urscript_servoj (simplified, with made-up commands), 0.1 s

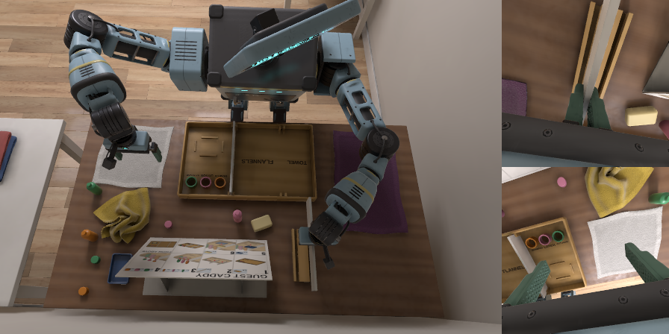R joints 11 130 32 103 129 -88 31, 445 -359 292, 0 0 -100, 0 -100 0, 110. L joints 124 24 -93 64 94 -91 42, 641 190 104, 0 1 -100, 3 -100 -1, 8. Torso joints 372. Base. Camera 831 -15 1157, -39 -1 -92, -4 100 1
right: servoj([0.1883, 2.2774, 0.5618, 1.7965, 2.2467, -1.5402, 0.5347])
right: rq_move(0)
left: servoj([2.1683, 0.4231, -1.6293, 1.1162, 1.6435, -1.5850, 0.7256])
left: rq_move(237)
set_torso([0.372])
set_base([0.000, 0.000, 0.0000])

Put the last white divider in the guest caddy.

left: servoj([2.1724, 0.5042, -1.6115, 1.3443, 1.6454, -1.5956, 0.8738])
left: rq_move(255)
set_base([0.000, 0.000, -0.0001])
